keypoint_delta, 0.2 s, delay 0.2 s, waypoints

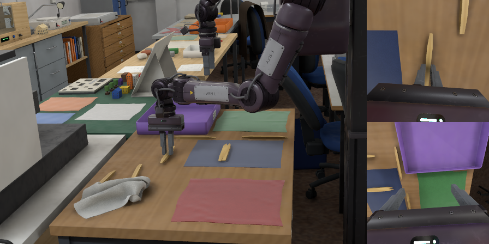R 70 393 1962, 0 100 0, 20 0 98, 110. L -92 598 1660, -2 99 -10, -97 0 25, 11. Base. Camera 618, -2 29 96, 100 7 0

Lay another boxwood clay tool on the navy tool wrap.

R500500500500500501500500501 L533473499504501499495501501 B500499500
